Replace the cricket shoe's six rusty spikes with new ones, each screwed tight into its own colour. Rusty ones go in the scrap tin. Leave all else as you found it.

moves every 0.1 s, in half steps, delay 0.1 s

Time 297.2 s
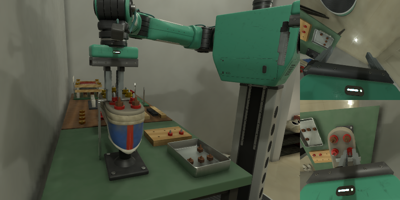C510 R479527371500600500406500466015e485464465 L587499355500600500570500429110e677447330

R500498504498620499500
R502498505498620499500
R502498505500622500500
R502498505500622500500
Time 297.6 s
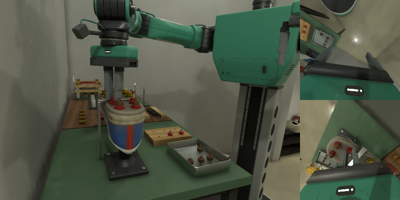C510 R479527371500600500414500551015e486463465 L587499355500600500570500429110e677447330

R502498505498622499500
R503498504499622497500
R503498504499620497500e506492492
R503498504499620497500
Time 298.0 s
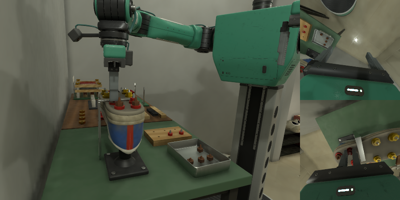C510 R479527371500600500487500599015e486462465 L587499355500600500570500429110e677447330

R503498504500620500500
R503498504500618500500
R503498504498606499500
R503498504498586499510
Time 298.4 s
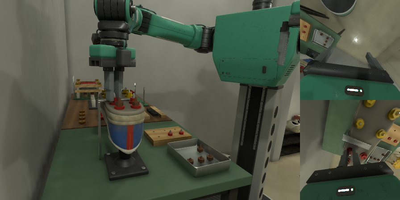C510 R479527371499600501568500573015e486460464 L587499355500600500570500429110e677447330

R501498503498550499500
hold
R501498503
R501498503
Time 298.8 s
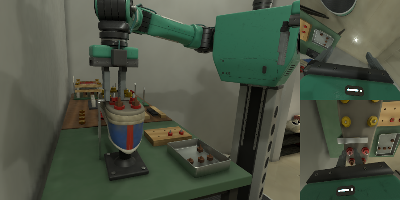C510 R479527371499600500587500549025e486459464 L587499355500600500570500429110e677447330

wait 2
R501498503500450500500
R501498503500400500500
R500498504502382501500
R498498504502380501500
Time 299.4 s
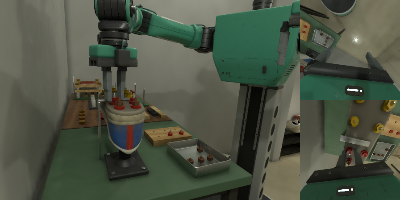C510 R479527371500600500564500576025e486460465 L587499355500600500570500429110e677447330

R501500503500378500500
R501498503500378500500
R501498503499378502500
R501498503499380502500
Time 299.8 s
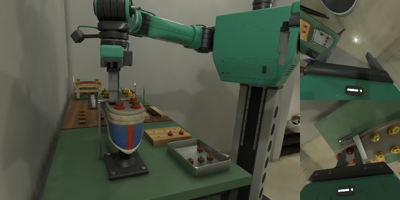C510 R479527371500600501480499598025e486462465 L587499355500600500570500429110e677447330

R501498503500380500500e503506495
R500498504500380500500
R500498504500380500500
R500500504500378500500
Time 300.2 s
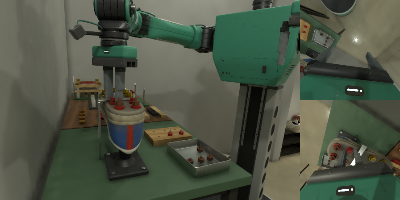C510 R479527371500600500411500546025e486463465 L587499355500600500570500429110e677447330

R499498502500378500500
R501498503499378502500
R501498503499380502500
R500498504502380501500
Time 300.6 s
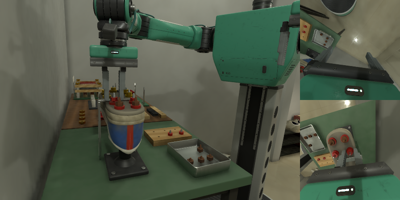C510 R479527371500600500409500459025e485465465 L587499355500600500570500429110e677447330

R501498503502380501500
R501498503500378500500
R501498503500378500500e503500493
R500498504500380500500
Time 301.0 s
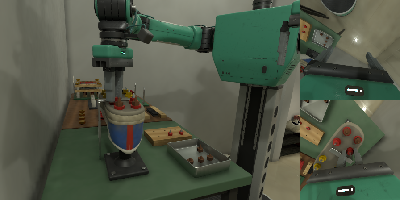C510 R479527371500600500475500403025e485466465 L587499355500600500570500429110e677447330

R501498503500380500500
R501498503500382500500
R501498503500394500500
R499498502500416500500
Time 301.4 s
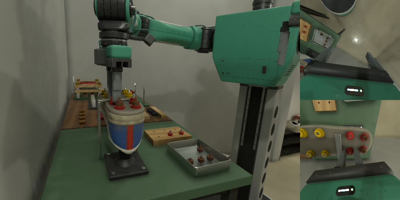C510 R479527371500600500559500419025e485466465 L587499355500600500570500429110e677447330

R498498504499450502500
R501498503499482502475
hold
R501498503
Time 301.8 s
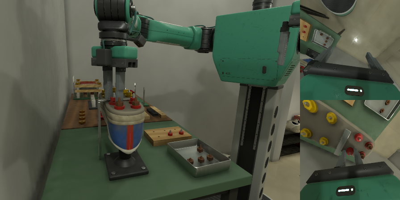C510 R479527371500600500586500450024e485467465 L587499355500600500570500429110e677447330

hold
hold
hold
R501498503500550500500
R501498503500600500500
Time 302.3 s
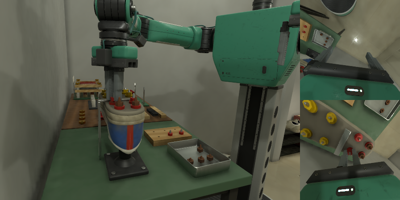C510 R479527371500600500584500446015e485467465 L587499355500600500570500429110e677447330

R501498503498620499500
R501498503498620499500
R501498503498620499500
R501498503498620499500e503496493
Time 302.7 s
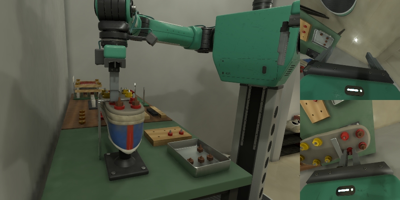C510 R479527371499600500513500401015e485466465 L587499355500600500570500429110e677447330

R501498503498622499500
R501498503498622499500
R500498504498622499500
R500498504498620499500
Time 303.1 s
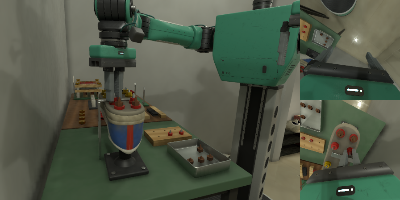C510 R479527371500600501430500429015e486465464 L587499355500600500570500429110e677447330

R500498504498620499500e503496495
R500498504498622499500
R501498503498620499500
R501498503498622499500
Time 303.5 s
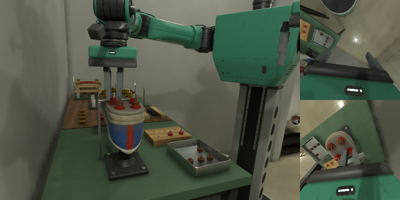C510 R479527371500600501401500510015e486464465 L587499355500600500570500429110e677447330

R501498503498620499500
R503498504500620500500
R503498504500622500500e505492494
R503498504498622499500
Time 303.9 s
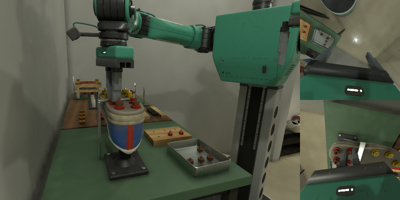C510 R479527371500600501446499584015e486463465 L587499355500600500570500429110e677447330

R503498504498620499500
R503498504498620499500
R503498504498622499500
R501498503498618499500
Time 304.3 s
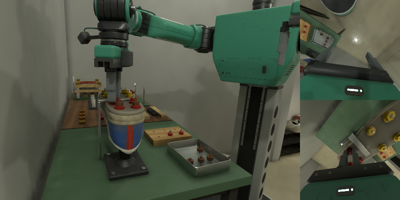C510 R479527371500600500532500595015e486461465 L587499355500600500570500429110e677447330

R501498503498604499500
R501498503498584499510
R501498503500548500500
R501498503500516500500
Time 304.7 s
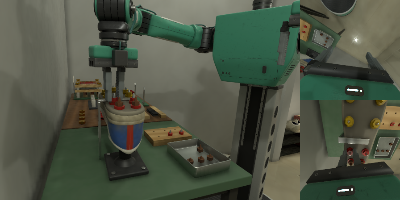C510 R479527371500600500585500552025e486460464 L587499355500600500570500429110e677447330

hold
R501498503498500499500
hold
hold
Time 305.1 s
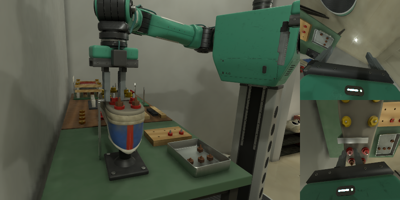C510 R479527371500600500587500550025e486460464 L587499355500600500570500429110e677447330

R501498503500450500500e504500491
R501498503502400501500
R501498503499382502500
R500498504500380500500
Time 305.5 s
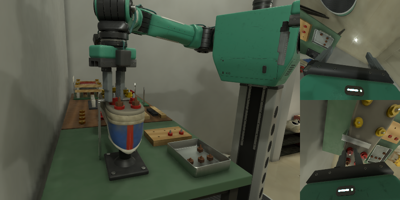C510 R479527371500600501555500583025e486460464 L587499355500600500570500429110e677447330

R500498504500378500500
R501498503500378500500
R501498503499380502500
R500498504499380502500
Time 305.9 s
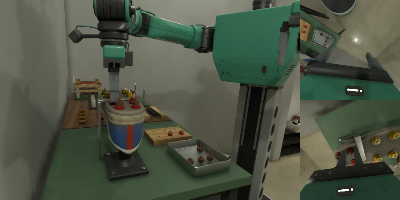C510 R479527371500600500469500595025e486462465 L587499355500600500570500429110e677447330

R500498504500378500500
R499498502500378500500
R499500502499378502500
R501498503499380502500
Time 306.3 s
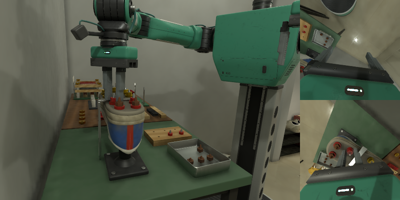C510 R479527371500600500406500535025e486464465 L587499355500600500570500429110e677447330

R501498503500380500500
R500498504502378501500
R500498504502380501500e504502495
R501498503500378500500
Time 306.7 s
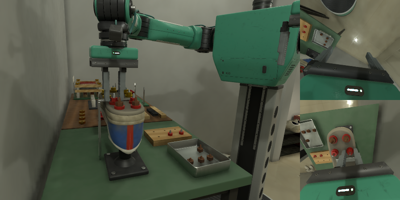C510 R479527371500600501414500449025e485465465 L587499355500600500570500429110e677447330

R501498503500378500500
R500498504500378500500
R501498503500380500500
R501498503500380500500
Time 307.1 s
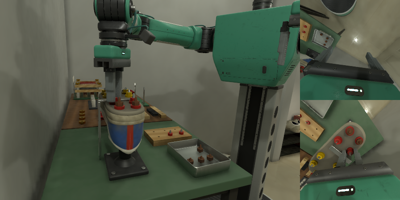C510 R479527371500600500487500401025e485466465 L587499355500600500570500429110e677447330

R501498503500378500500
R501498503499382502500
R501498503499396502500
R500498504500416500500
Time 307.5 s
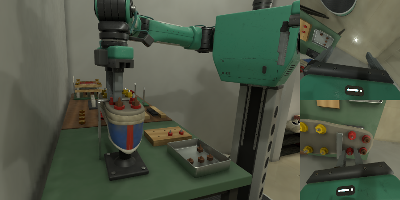C510 R479527371500600500567500426025e485467465 L587499355500600500570500429110e677447330

R498498504500450500500
R499498502500482500475
R501498503
hold
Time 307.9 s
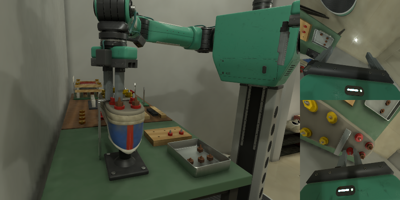C510 R479527371500600500587500450016e485468465 L587499355500600500570500429110e677447330

hold
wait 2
R501498503500550500500e504494495
R501498503500600500500
R501498503500620500500
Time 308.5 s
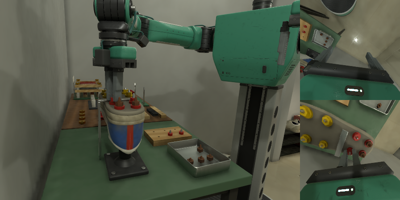C510 R479527371500600500572500431015e485467465 L587499355500600500570500429110e677447330

R501498503500622500500
R501498503498622499500
R501498503498622499500
R501498503498620499500
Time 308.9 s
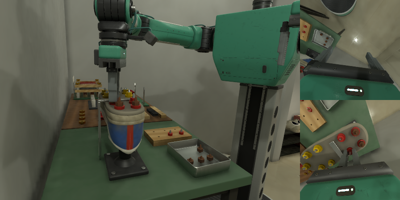C510 R479527371500600500490500400015e485466465 L587499355500600500570500429110e677447330

R501498503498620499500
R501498503498620499500e504494497
R501498503498622499500
R501498503498622499500
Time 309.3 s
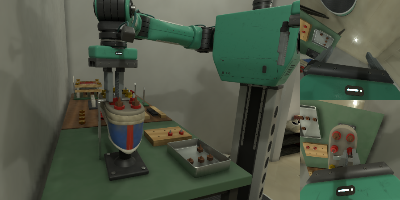C510 R479527371500600501416500445015e486465465 L587499355500600500570500429110e677447330

R501498503498620499500
R501498503498620499500
R501498503498622499500
R501498503498620499500
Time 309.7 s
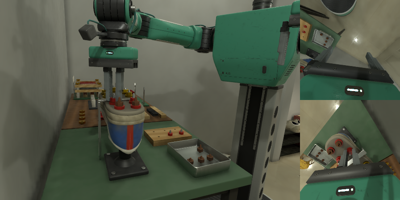C510 R479527371500600500405500531015e486464465 L587499355500600500570500429110e677447330

R501498503500620500500
R501498503500622500500e506490492
R501498503498622499500
R501498503498622499500
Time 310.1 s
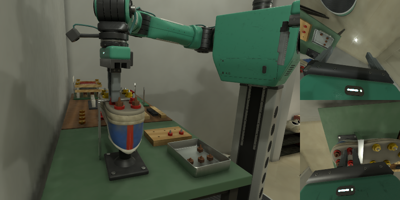C510 R479527371500600501465499594015e486463464 L587499355500600500570500429110e677447330

R501498503498620499500
R501498503498622499500
R501498503498620499500
R501498503498606499500
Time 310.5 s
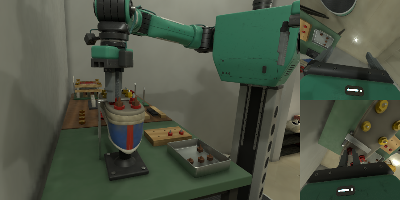C510 R479527371500600500552500586015e486461464 L587499355500600500570500429110e677447330

R501498503500584500510
R501498503500550500500
hold
hold
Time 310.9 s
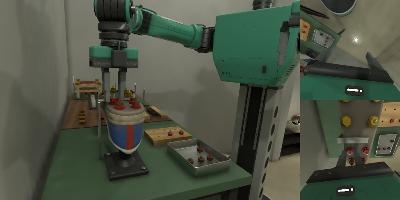C510 R479527371500600501587500549025e487460464 L587499355500600500570500429110e677447330

hold
hold
R501498503500450500500
R501498503500400500500
R500500504500382500500
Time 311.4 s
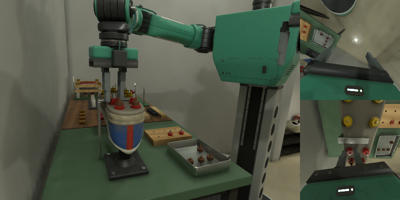C510 R479527371500600501579500561025e486460464 L587499355500600500570500429110e677447330

R500500504500380500500
R501498503499378502500
R501496503499380502500
R500498504500380500500
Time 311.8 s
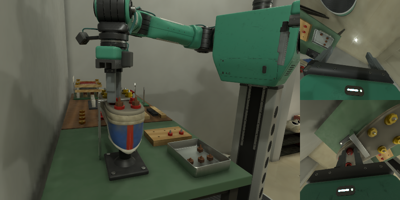C510 R479527371500600500503500600025e486462465 L587499355500600500570500429110e677447330

R500498504500380500500e502506496
R499498502500378500500
R501498503500378500500
R501500503499380502500
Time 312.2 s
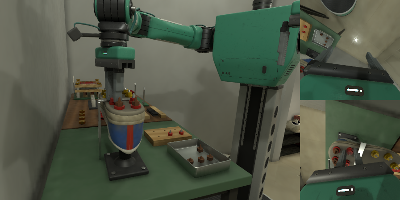C510 R479527371500600500424500565025e486463465 L587499355500600500570500429110e677447330

R501498503499378502500
R501496503500378500500
R501498503500378500500
R500500504502378501500
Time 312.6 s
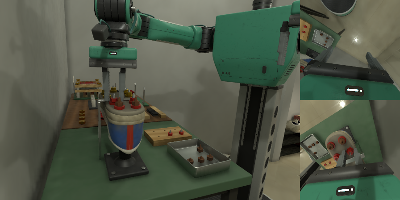C510 R479527371500600500402500481025e485465465 L587499355500600500570500429110e677447330

R500498504501378503500
R501498503500380500500
R501498503500380500500e503500493
R499498502500378500500
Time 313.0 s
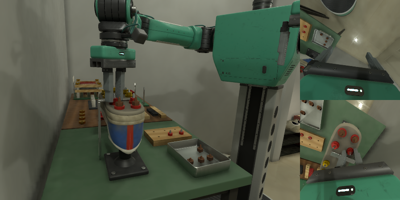C510 R479527371500600500454500411025e485466465 L587499355500600500570500429110e677447330

R501498503500380500500
R500498504500380500500
R500498504500380500500
R501498503500394500500
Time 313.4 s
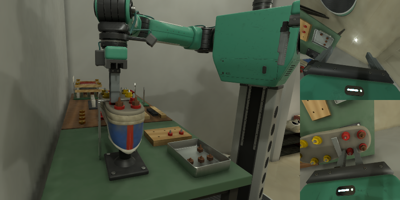C510 R479527371500600500540500409025e485467465 L587499355500600500570500429110e677447330

R501500503501416503500
R501498503499452502500
R501498503500482500475
hold
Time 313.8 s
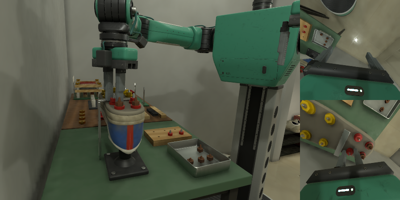C510 R479527371500600500585500448025e485467465 L587499355500600500570500429110e677447330

hold
hold
hold
hold
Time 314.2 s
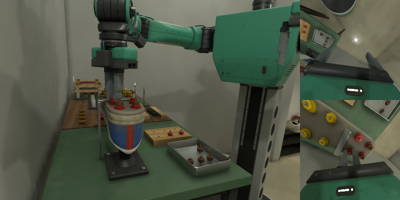C510 R479527371500600500586500449015e485467465 L587499355500600500570500429110e677447330

R501498503500546500500
R501498503500592500500
R501498503498612499500
R501498503498612499500
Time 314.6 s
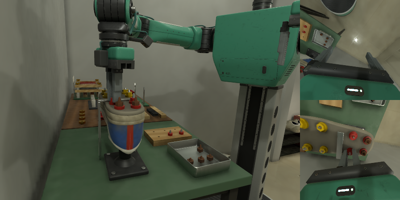C510 R479527371500600501557501418015e485467465 L587499355500600500570500429110e677447330

R501498503498612499500
R501498503498612499500e503490493
R500498504498610499500
R500498504498612499500
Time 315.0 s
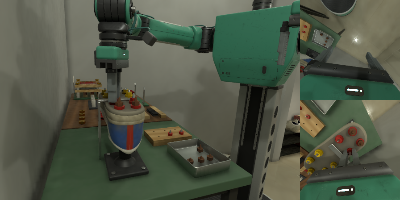C510 R479527371500600500478500403015e485466465 L587499355500600500570500429110e677447330

R500498504500612500500
R500498504500612500500
R500498504498612499500
R500498504498612499500
